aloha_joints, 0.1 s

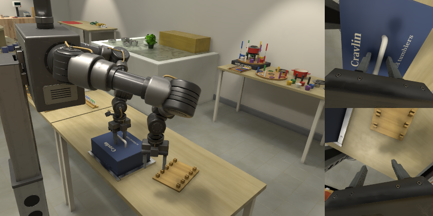R joints 81 52 -120 122 -60 -23 -79, 360 -336 966, 0 0 -100, 82 -58 0, 70. L joints 76 -7 -122 99 -62 -19 -65, 344 -2 916, 0 0 -100, 98 18 0, 44. Torso joints 934. Base. Camera -117 -1110 1654, 50 76 -41, 85 -53 4
[1.321, -0.123, -2.130, 1.726, -1.084, -0.323, -1.126, 0.40, 1.412, 0.901, -2.090, 2.126, -1.046, -0.407, -1.385, 0.64, 0.934, 0.000, 0.000, 0.000]

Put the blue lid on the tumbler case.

[1.345, -0.120, -2.113, 1.760, -1.104, -0.313, -1.098, 0.73, 1.412, 0.901, -2.090, 2.126, -1.046, -0.407, -1.386, 0.64, 0.934, 0.000, 0.000, 0.000]
